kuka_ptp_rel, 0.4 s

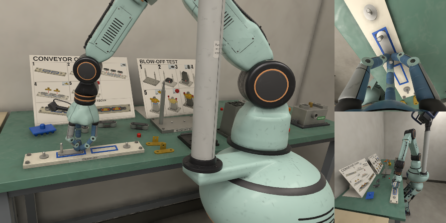R joints -61 35 110 -19 24 130, 241 445 38, 11 12 -99, 60 -80 -3, 2, tips 0 -8 147, 10 5 147, -6 4 146. Torso joints 290. Base. Camera -490 492 394, 86 -40 -31, -40 -91 7

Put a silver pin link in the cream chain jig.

PTP_REL {A1 0.50, A2 0.32, A3 -0.49, A4 3.63, A5 0.60, A6 -3.68}
GRIP(0.1)
